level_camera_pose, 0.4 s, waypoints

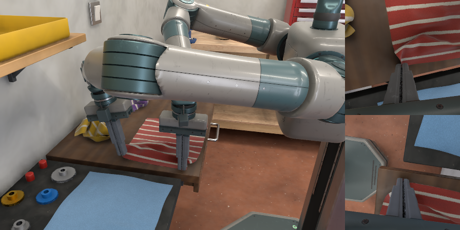R 33 509 687, 0 100 0, -98 0 20, 2. L -155 490 734, 20 98 -4, 96 -21 -20, 2. Base. Camera 1333, 0 45 89, 100 -1 0
R508627422500600500402500520002 L461623434520598496596479480002 B500500500

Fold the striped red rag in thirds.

R508622423500600501402500520000 L461618434516599496599484499000
